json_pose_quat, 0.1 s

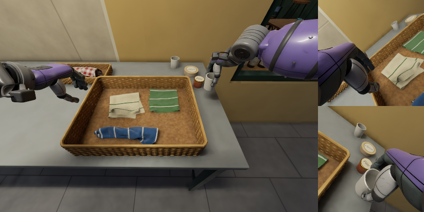R 636 -236 128, 0 0 -100, 100 -1 0, 48, tips 15 15 124, 21 77 126, 3 79 125, -13 72 121. L 473 261 194, 24 -5 -97, -95 21 -24, 34, tips 15 -23 124, 21 -71 126, 4 -71 126, -12 -72 122. Base. Head 0 49. Camera 179 0 463, 66 0 -75, 0 -100 0
{"right": {"position": [0.636, -0.236, 0.128], "rotation": [0.002, -0.710, -0.704, 0.001], "gripper": 0.048, "thumb": [0.015, 0.015, 0.124], "index": [0.021, 0.077, 0.126], "middle": [0.003, 0.079, 0.125], "ring": [-0.013, 0.072, 0.121]}, "left": {"position": [0.473, 0.261, 0.194], "rotation": [0.078, -0.623, 0.772, -0.095], "gripper": 0.034, "thumb": [0.015, -0.023, 0.124], "index": [0.021, -0.071, 0.126], "middle": [0.004, -0.071, 0.126], "ring": [-0.012, -0.072, 0.122]}, "base": [0.000, 0.000, 0.000], "head": [0.001, 0.850]}

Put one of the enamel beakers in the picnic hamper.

{"right": {"position": [0.634, -0.232, 0.136], "gripper": 0.033, "thumb": [0.016, 0.026, 0.123], "index": [0.021, 0.071, 0.125], "middle": [0.004, 0.074, 0.125]}, "left": {"position": [0.473, 0.261, 0.193], "thumb": [0.015, -0.023, 0.125]}}
